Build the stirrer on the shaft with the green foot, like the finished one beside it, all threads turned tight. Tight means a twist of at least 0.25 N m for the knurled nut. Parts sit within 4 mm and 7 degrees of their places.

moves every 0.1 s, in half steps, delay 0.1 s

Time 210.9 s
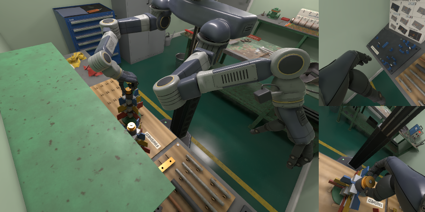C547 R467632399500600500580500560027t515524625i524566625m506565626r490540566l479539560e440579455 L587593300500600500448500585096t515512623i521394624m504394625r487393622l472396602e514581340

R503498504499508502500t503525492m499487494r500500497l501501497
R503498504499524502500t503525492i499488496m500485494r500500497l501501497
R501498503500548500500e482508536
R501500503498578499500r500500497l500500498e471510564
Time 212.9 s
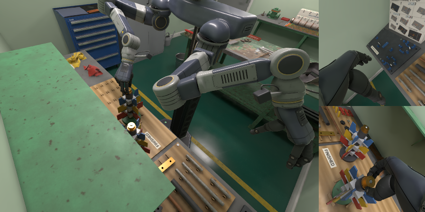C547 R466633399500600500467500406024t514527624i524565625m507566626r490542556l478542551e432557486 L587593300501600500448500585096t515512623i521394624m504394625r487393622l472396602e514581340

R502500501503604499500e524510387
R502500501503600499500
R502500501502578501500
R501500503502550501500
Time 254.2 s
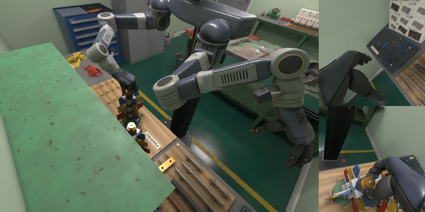C547 R467634399500600501600500492024t514525624i524563626m506564625r490541561l479540555e432578475 L587593300500600500448500585096t515512623i521394624m504394625r487393622l472396602e514581340

R499500502499600502500e494460571
R499500502498586499500t503524493i498488496m500488495r500501498e500436549
R499500502500578500500t504525492i498488496l500500499e508406520
R499500502500568500500
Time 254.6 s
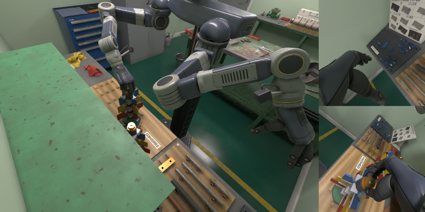C547 R467634398500600500561500421024t513525624i524563625m506564625r490542559l478540554e430568491 L587593300500600500448500585096t515512623i521394624m504394625r487393622l472396602e514581340

R499500502500558500500t504527491i498486495m499486494
R500500504500552500500
R500500504502550501500t505529490i497485495m499485494r500500499l501501499e519446474
R502500505503554499500e502498487
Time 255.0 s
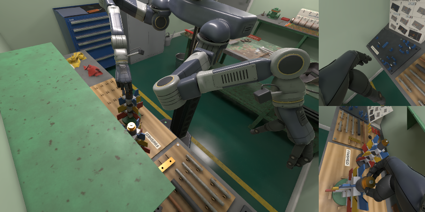C547 R467634398500600500520500402023t513525624i524562625m506565625r490542558l478540553e434548489 L587593300500600500448500585096t515512623i521394624m504394625r487393622l472396602e514581340

R500502504501560498500t506531489m500484493e485546495
R500500504500566500500t507532488i497484494r499501499l500500499e478570485
R500500504502572501500t508533487m500483492
R498500504502586501500e502528428
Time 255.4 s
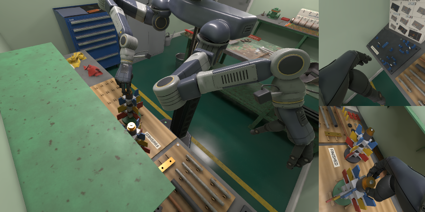C547 R467634398500600500478500403023t511526624i524562625m507565626r490542557l479541552e433554487 L587593300500600500448500585096t515512623i521394624m504394625r487393622l472396602e514581340

R498500504500592500500t510534487i497483493m498481491r500500499
R500500504500574500500e514510427
R499500506501546498500
R497500510503522499500t516534487i497485494m499480491r500501499l500501500
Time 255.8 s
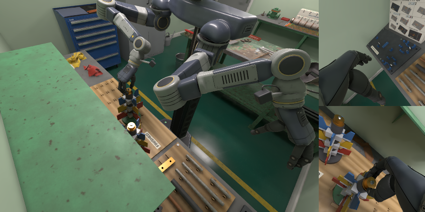C547 R467634398499600499428499431022t507526623i524561625m506566626r490543556l478541551e434559472 L587593300500600500448500585096t515512623i521394624m504394625r487393622l472396602e514581340

hold
hold
R498498508t518534487
Rt513523493i498490496m500486494
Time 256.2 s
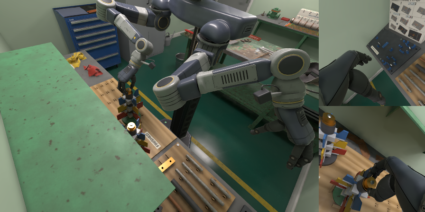C547 R467634398499600499422499438022t507526623i524561625m506566626r490543556l478542551e435559469 L587593300500600500448500585096t515512623i521394624m504394625r487393622l472396602e514581340

Rt503506499i499497499m500497499
R498496508t499499500i500501500m500501500
Rt499497500i499502500m499502500
R500494504t499497500i500502500m499504500
R501490503t501495500i500505500m500506500r500499501l500499501
